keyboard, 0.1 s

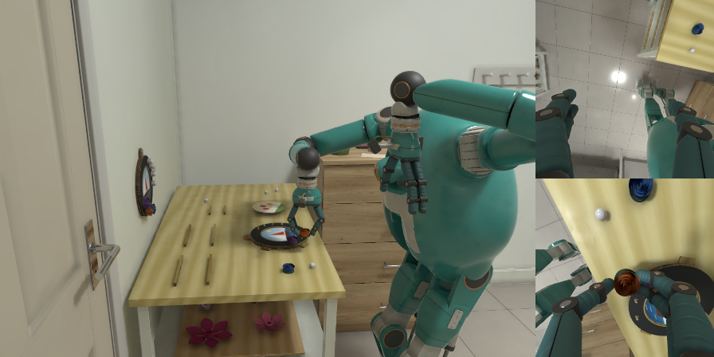R 121 542 1254, -1 100 0, -98 0 21, 28, tips 0 -22 145, 12 23 147, -12 22 147. L 294 305 901, 1 100 0, -22 0 98, 126, tips 0 75 145, 12 -74 147, -12 -74 147. Base. Camera 619, 0 28 96, 100 0 0

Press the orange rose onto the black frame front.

R> a1 f1 w15 e9 x15
